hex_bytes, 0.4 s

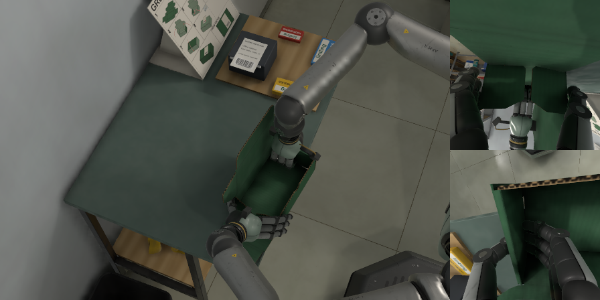R 102 1539 885, 4 99 17, -53 16 -83, 3, tips 0 -16 143, 23 4 144, 0 5 144, -23 5 144. L 13 1533 709, 38 64 67, -88 2 48, 126, tips 0 83 141, 23 -81 143, 0 -81 143, -23 -83 142. Base. Camera 2371, -4 86 51, 100 5 0

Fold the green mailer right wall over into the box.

7ED7EC7A26D17F6810FFF80074987080087683880086983880086A8408018058048008008000008008487CF8007B87CF8007C57CF8007B47B7800800800
